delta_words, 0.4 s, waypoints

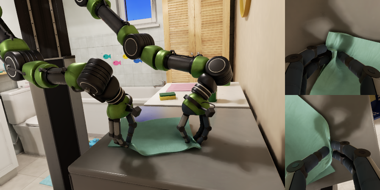R -82 295 586, 2 100 1, -63 2 -78, 2, tips 0 -15 146, 12 5 147, -12 5 148. L 140 320 617, -12 99 -2, -96 -12 -24, 18, tips 0 19 146, 12 -19 148, -12 -13 147. Camera 1191, -2 25 97, 100 9 0

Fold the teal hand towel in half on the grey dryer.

R right 0 close 2t500510497i500494497m500491496 L left 7 down 1 near 1 tipright 1 close 16t500494499i500508498m500508500
